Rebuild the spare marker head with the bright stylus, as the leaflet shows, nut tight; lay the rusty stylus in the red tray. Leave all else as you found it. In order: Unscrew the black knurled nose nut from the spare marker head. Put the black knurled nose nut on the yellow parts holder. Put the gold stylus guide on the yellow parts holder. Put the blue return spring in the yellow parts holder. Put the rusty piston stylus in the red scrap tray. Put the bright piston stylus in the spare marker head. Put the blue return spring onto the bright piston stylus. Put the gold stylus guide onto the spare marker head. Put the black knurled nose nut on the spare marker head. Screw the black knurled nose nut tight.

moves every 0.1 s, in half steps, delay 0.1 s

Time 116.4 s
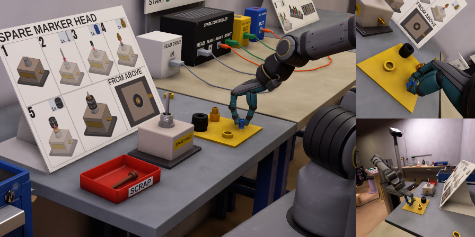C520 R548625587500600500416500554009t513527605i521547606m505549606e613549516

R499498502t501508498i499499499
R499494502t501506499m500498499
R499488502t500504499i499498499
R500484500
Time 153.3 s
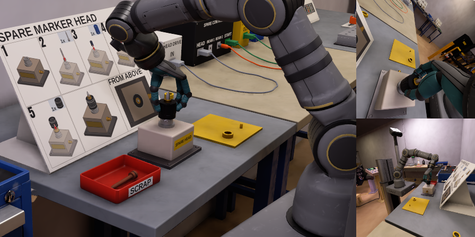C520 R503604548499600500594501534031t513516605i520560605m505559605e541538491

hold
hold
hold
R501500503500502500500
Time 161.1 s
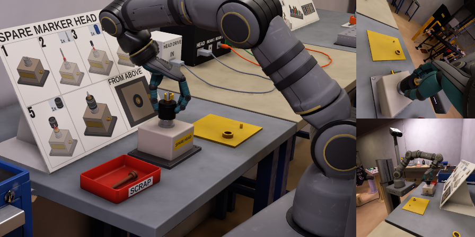C520 R503604548500600500600500498031t512516605i521559605m505559605e535544495

R501500503
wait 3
R501502503500494500500t503512498i498494499m500496499
R499502502500486500500t501503500i500499500m500499500
R499502502500466500500t500499500i500501500m500501500
R501502503500442500500t500498500i501501500m500501500
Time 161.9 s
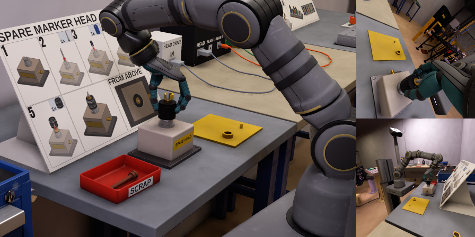C520 R503604548500600500600500501032t513515605i520560606m505559605e535544495

R501502503500414500500t500498500i500502500m500502500
R501500503500392500500t500498500i500502500m500502500
R499498502500380500500t500495500i500506500m500507500
R499498502500374500500i500505500m500506500
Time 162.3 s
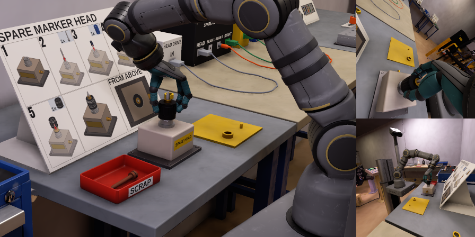C520 R503605549500600500590500544037t513512605i521562606m505561606e542538490

R499498502500374500500t500498500i499504500
R497498501502374501500t500501500
R498498499502374501500
R500500500500376500500
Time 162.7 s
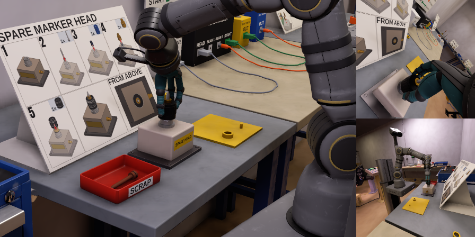C520 R503605549500600500534500594045t513509605i520567606m505567606e560529487

R500500500500378500500
R499498502499380502500
R499498502501388503500
R500496504501398503500e546504525
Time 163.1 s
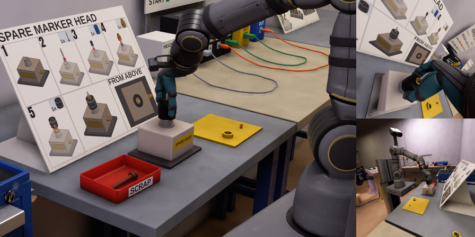C520 R503605548501600500459501591044t513511605i520567606m505567606e577527487

R498496506501404503500
R500496504499400502500e548516576
R500496504500392500500
R500500500500382500500
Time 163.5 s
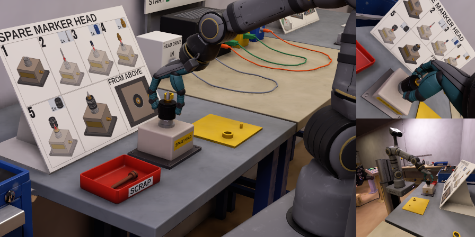C520 R503604548500600500414500551044t513511605i520567606m505567606e585528494

R500506500500376500500
R500508500500374500500
R501506503500374500500
R501502503500374500500
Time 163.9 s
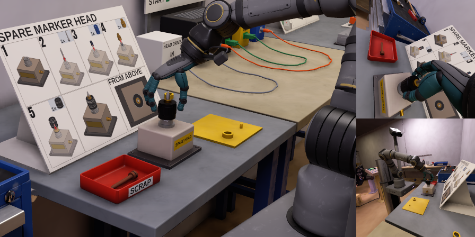C520 R503604548500600500402500480044t513511605i520567606m505567606e594540518

R500502500500374500500
R500500500501376498500
R500500500501376498500
R502498501501376498500
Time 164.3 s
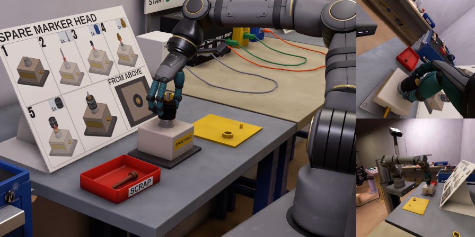C520 R503605548499600500443500418044t513511605i520567606m505567606e585555536

R502498501501382498500
R501496498501416498500
hold
hold
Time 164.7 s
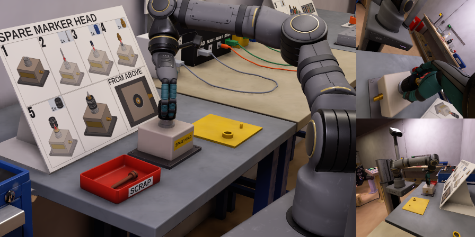C520 R503605548500600499509499400044t513511605i520567606m505567606e568564541

hold
R499498502500500500500
R499498502
hold
